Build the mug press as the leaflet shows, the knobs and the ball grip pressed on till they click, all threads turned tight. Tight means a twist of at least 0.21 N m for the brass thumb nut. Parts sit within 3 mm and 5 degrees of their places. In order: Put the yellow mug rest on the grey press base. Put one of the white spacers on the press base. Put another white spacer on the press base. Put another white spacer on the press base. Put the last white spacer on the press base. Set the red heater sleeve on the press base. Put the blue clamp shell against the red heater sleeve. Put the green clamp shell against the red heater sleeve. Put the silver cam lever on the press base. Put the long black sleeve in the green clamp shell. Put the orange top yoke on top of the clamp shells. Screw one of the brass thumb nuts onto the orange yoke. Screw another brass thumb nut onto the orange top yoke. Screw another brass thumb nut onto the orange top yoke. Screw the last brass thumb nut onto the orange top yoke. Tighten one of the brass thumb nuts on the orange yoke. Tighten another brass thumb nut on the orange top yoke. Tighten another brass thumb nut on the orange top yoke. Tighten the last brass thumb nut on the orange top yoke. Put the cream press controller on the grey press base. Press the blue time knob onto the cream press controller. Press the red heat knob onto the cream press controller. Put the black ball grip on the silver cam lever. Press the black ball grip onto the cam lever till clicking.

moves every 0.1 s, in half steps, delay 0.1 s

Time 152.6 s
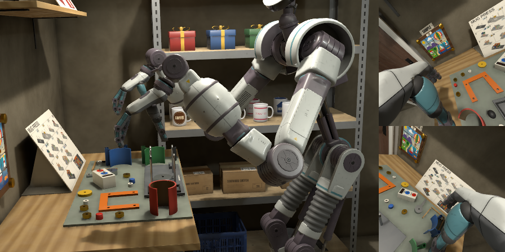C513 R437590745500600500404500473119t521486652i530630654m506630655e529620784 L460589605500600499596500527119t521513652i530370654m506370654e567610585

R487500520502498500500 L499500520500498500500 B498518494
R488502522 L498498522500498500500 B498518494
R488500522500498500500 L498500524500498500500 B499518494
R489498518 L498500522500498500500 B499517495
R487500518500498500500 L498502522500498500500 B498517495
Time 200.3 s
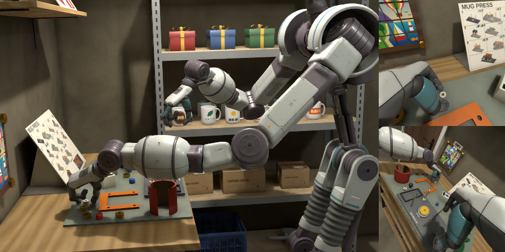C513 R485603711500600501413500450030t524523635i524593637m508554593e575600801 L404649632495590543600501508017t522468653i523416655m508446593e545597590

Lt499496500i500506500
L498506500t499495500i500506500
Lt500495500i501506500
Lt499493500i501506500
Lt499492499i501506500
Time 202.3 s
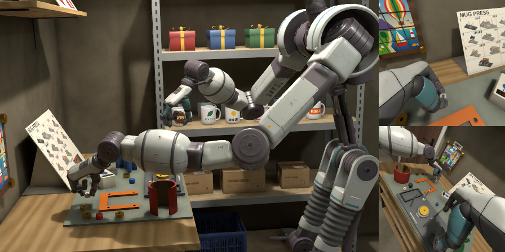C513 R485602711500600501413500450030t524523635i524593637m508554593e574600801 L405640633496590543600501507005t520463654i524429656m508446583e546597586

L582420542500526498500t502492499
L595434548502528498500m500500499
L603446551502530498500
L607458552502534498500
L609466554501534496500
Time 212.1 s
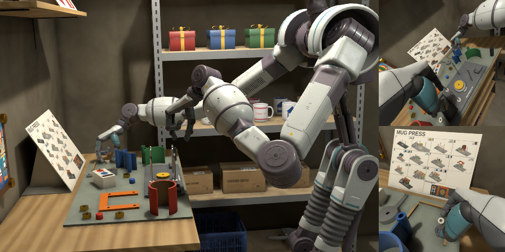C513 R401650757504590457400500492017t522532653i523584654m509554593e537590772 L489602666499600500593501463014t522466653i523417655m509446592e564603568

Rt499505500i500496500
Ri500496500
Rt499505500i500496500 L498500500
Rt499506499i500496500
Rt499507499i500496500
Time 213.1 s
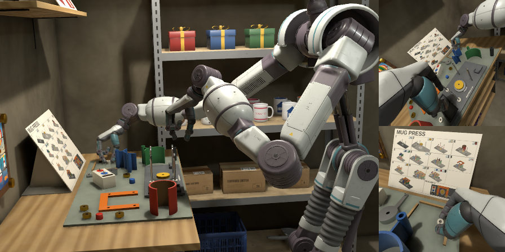C513 R402650757504590457400500492007t522537654i524574655m509554593e537590772 L489602666499600500593501463014t522466653i523417655m509446592e564603568

Rt499506498i500496498m500500497
Rm500499496
Rt499507498m500499496
Ri500497500m500500496
Rm500500496
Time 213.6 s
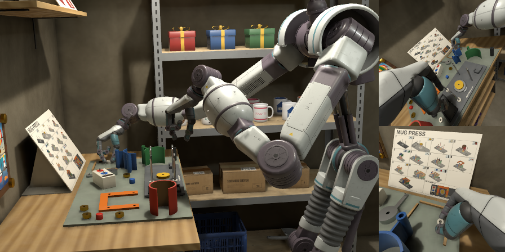C513 R402650757504590457400500492006t522537653i524572654m509553589e537590772 L489602666499600500593501463014t522466653i523417655m509446592e564603568

Rm500500496
R498500500
R500476498i501496499m500501498
R505446495500498500500
R517412483500494500500t501504500i500497499
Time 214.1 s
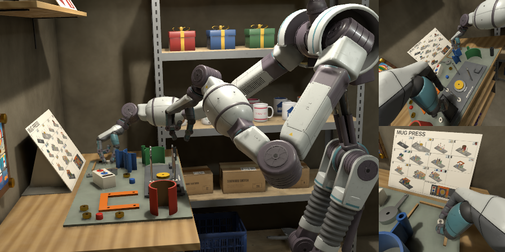C513 R402647757504590457400500492005t521538653i524573655m509554584e538591773 L489602666499600500593501463014t522466653i523417655m509446592e563603568

R534396465500490500500i500496499
R555402448500486500500t502505499
R570414432498482500500i501495498
R580434422498478498500
R583446416498474498500
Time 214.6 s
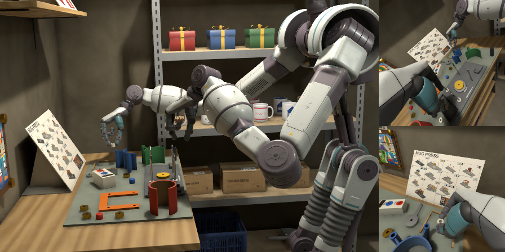C513 R414623745507591458402499481005t522538653i524573655m509555584e547596781 L489602666499600500593501463014t522466653i523417655m509446592e564603568

R588458411498474498500
R590466409498474498500
R592474408498472498500
R595480406496472497500
R595490406498472498500
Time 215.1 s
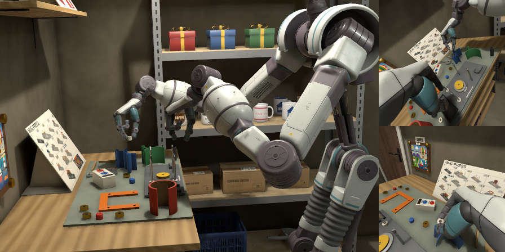C513 R437613723516591462408500460005t522538653i524573655m509555584e556601783 L489602666499600500593501463014t522466653i523417655m509446592e564603568

R590496409498474498500
R573500425498478498500
R556508442498482498500
R532506469
R512504488i500496499
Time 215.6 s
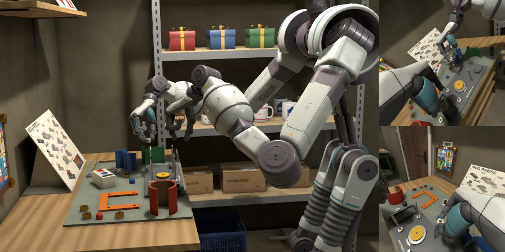C513 R455613705523591465417500445005t522538653i524573655m509555584e560605781 L489602666499600500593501463014t522466653i523417655m509446592e564603568

Rt501504499i500497499
Rm500500501
hold
hold
R496506499498500498500
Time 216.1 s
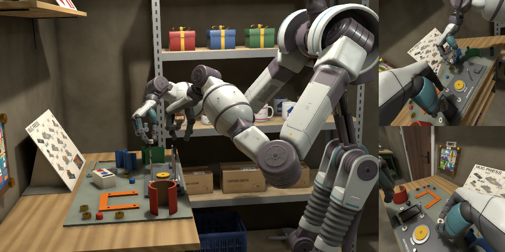C513 R456613703524590465418500443005t522538653i524574655m509555585e560606781 L489602666499600500593501463014t522466653i523417655m509446592e564603568

R494510499
R494512499
R496512499
R500514500
R502516500
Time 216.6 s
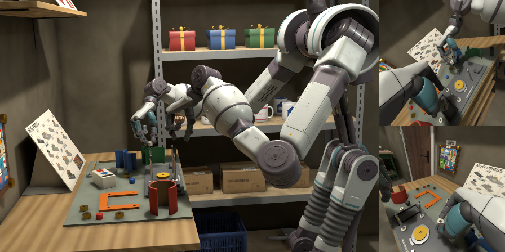C513 R455616703525590464418500443005t522538653i524574655m509555585e560606780 L489602666499600500593501463014t522466653i523417655m509446592e564603568

R500522500
R500532500
R500550500
R500562500
R500572500
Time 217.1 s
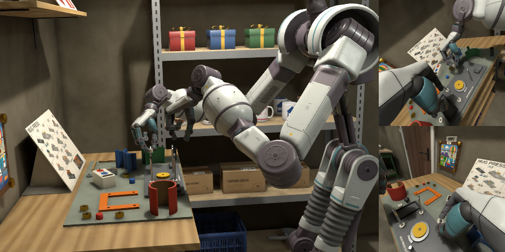C513 R456624703525590464418501443005t522538653i524574655m509555585e562608779 L489602666499600500593501463014t522466653i523417655m509446592e564603568

R500574500
R500572500
R500568500
R500558500
R500542500
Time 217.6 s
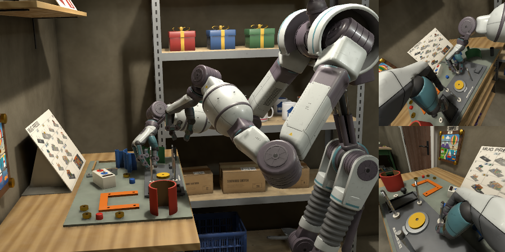C513 R456644703526590464418501443005t522538653i524574655m509555585e567613776 L489602666499600500593501463014t522466653i523417655m509446592e564603568

R500520500
hold
hold
hold
R500500500t500502500i500498500 L491496468
R500498500t500499500i500499500 L482492434
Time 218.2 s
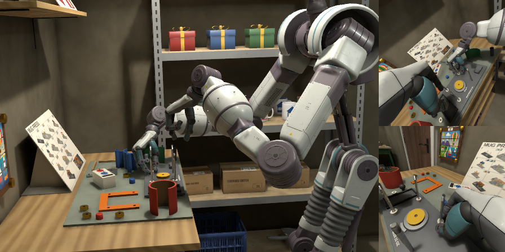C513 R455646703525590464418500443005t523538653i524574655m509555585e568613776 L489602666499600500593501463014t522466653i523417655m509446592e564603566

R500496498i500501500 L476490403
R500492498t500499500 L474494388
R500472500t500499500i500501500 L471496382
R500444500t500499500i500502500 L471500384
R500410500t500495500i499505500 L470502386
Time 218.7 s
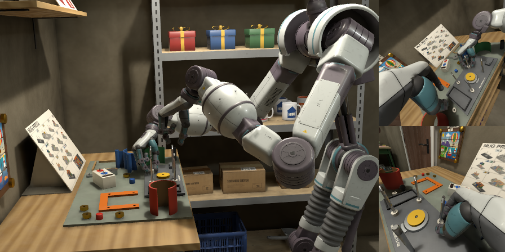C513 R456643703525590464418500443008t522536653i524575655m509555585e567612777 L483600640499600500593501463014t522466653i523417655m509446592e574595548

R501388496500502500500i499508500m500500503 L472504388
R509382473500510500500t499497500 L476508403
R521392445500520498500t499500500 L480510422
R534418414500532498500m500500503e501520468 L489510456
R540444395500542500500e511538445 L495502483
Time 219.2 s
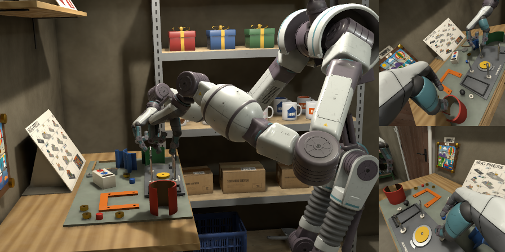C513 R458616696521590462412501452016t522532653i523583655m509555588e563610777 L476602615499600500593501463014t521466653i523417655m509446592e583589537

R546472380498546500500m500500503e521550424
R546486378500548502500m500500503e523552409
R547506376500548500500
R547524376500548500500m500500502
R546542380500546500500e538544393
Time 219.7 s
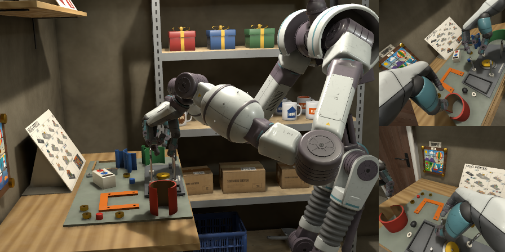C513 R469611666504590456400500492016t521533653i523583655m509554592e570623753 L476602614499600500593501463014t521466653i523417655m509446592e583590537

R543558387502544500500e524526427
R538582403502538500500e512510465
R529598422502530500500e499500494
R518602450500518500500e508504503 L500502502
R510588473500510500500e520510499
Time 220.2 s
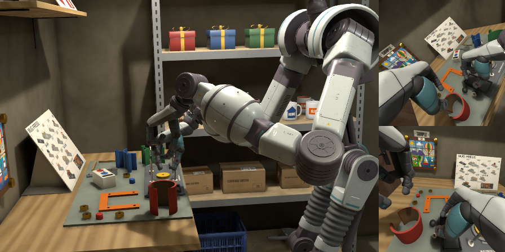C513 R477630641489590458403500525016t521533653i523583655m509554593e573627743 L476602614499600500593501463014t521466653i523417655m509446592e583589537

R506556491
hold
R500502500
hold
hold
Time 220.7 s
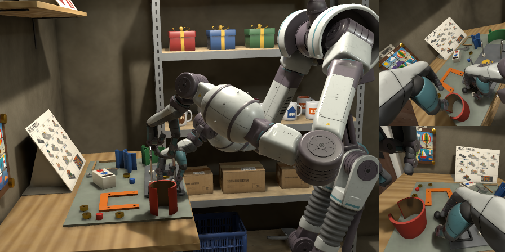C513 R478639639488590458404500528016t521533653i523583655m509554593e576628743 L476602614499600500593501463014t521466653i523417655m509446592e583590537

hold
R500524502
R497548504
R499560504
R498550502e513504506
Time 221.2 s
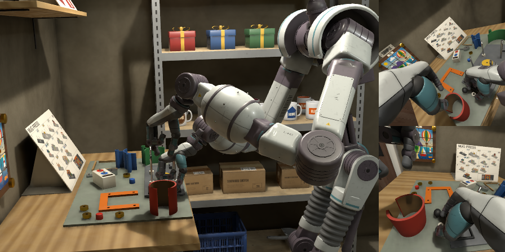C513 R478646639488590459404500528016t521533653i523583655m509554593e578629743 L476602614499600500593501463014t521466653i523417655m509446592e583590537

R500532500e507502505
Re504500503
hold
hold
Rt499502500i500498500
